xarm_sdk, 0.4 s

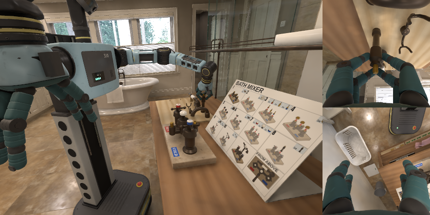R 345 -429 304, 0 0 -100, 0 100 0, 112, tips 19 -66 131, 19 66 131, -19 66 131, -19 -66 131. L 564 386 121, -13 48 -87, -97 -26 0, 20, tips 18 17 130, 19 -19 131, -19 -5 126, -19 5 126. Base. Camera 586 -578 416, -30 89 -36, 95 29 -7
right.set_servo_cartesian([344.6, -428.7, 304.1, 179.9, -0.1, -179.9])
right.set_gripper_position(850)
right.move_thumb(18.6, -65.8, 131.2)
right.move_index(18.6, 65.7, 131.2)
right.move_middle(-18.6, 65.7, 131.2)
right.move_ring(-18.6, -65.7, 131.2)
left.set_servo_cartesian([563.8, 385.6, 120.7, 179.9, 30.1, -75.1])
left.set_gripper_position(150)
left.move_thumb(18.1, 16.9, 130.3)
left.move_index(18.6, -19.0, 131.0)
left.move_middle(-18.6, -5.2, 125.6)
left.move_ring(-18.6, 4.9, 125.6)
base.move(0.0, 0.0, 0.0)

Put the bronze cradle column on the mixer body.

right.set_servo_cartesian([344.4, -428.6, 304.2, 179.9, -0.1, -179.9])
left.set_servo_cartesian([549.1, 378.5, 153.1, 179.9, 30.1, -75.1])
left.set_gripper_position(36)
left.move_thumb(18.2, -9.5, 117.5)
left.move_index(18.6, 18.9, 108.1)
left.move_middle(-18.6, 16.1, 111.8)
left.move_ring(-18.6, -16.5, 111.8)
base.move(-0.1, -0.1, 0.0)
